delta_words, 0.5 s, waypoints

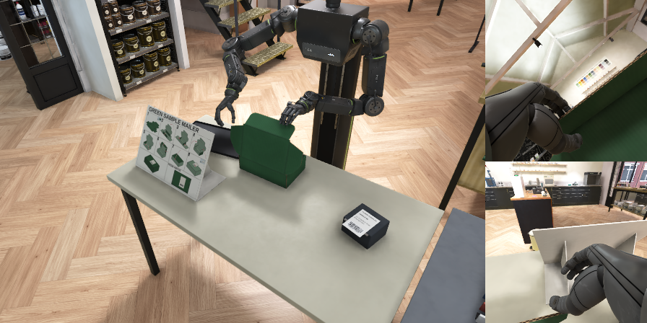R -102 788 1274, 22 77 -60, -94 0 -34, 35, tips 13 15 104, 18 63 105, 4 63 105, -11 64 102, -23 66 91. L 135 771 1214, -50 57 -65, 30 82 48, 33, tips 13 -16 104, 18 -61 105, 4 -61 105, -11 -63 102, -23 -66 92. Base. Camera 1023, -3 62 78, 100 5 0

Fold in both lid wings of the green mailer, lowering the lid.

R right 0 close 1t500500500i500499500m500500500r500500500l500500500 L right 48 up 3 near 74 tipaway 35 ccw 4 tipleft 8 open 1t500500500i500499500m500498500r500499500l500500500 B500500500
